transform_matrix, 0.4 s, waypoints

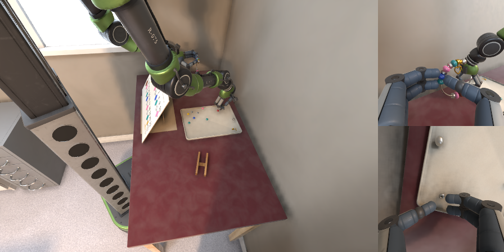R 601 -154 22, 1 0 -100, -99 12 -1, 16, tips 0 -17 129, 12 16 130, -12 16 131. L 588 80 210, 60 -80 5, -78 -60 -20, 5, tips 0 12 128, 12 -10 130, -12 -10 130. Base. Camera -34 -595 732, 41 49 -77, 78 -62 2
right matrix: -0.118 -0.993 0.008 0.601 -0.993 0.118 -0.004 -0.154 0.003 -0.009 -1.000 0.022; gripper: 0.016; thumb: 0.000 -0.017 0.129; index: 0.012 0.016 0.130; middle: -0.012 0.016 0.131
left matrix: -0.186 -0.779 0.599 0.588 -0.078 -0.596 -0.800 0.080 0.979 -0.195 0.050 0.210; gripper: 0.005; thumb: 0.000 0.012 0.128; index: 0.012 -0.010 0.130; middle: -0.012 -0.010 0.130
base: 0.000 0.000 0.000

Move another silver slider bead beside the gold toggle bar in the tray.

right matrix: -0.117 -0.993 0.031 0.601 -0.993 0.117 -0.003 -0.153 -0.001 -0.031 -1.000 0.002; thumb: 0.000 -0.018 0.130; middle: -0.012 0.017 0.131
left matrix: -0.186 -0.779 0.599 0.588 -0.077 -0.596 -0.800 0.080 0.980 -0.195 0.050 0.210; gripper: 0.000; thumb: 0.000 0.008 0.127; index: 0.012 -0.006 0.128; middle: -0.012 -0.005 0.128
